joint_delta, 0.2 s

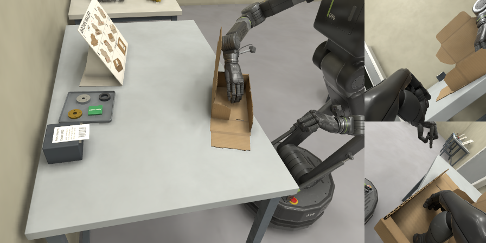R joints 46 32 -66 90 79 -59 -46, 417 -53 818, 1 0 -100, 3 100 0, 64, tips 15 8 125, 21 85 126, 4 88 125, -13 94 121, -28 95 107. L joints -20 64 -46 118 -95 -56 133, 314 252 866, 79 -16 -59, -57 12 -81, 0, tips 21 -44 81, 18 -48 125, 6 -44 74, -10 -40 66, -22 -38 59. Torso joints 350. Base. Camera 925 904 1551, -21 -73 -65, -97 24 4

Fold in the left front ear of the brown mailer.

R489498500490506510484504t500499500i500505500m500503500r500500501l500500500 L485494521501495510501500t500500500i500499500m500499501r500501500l500500500 B500500500
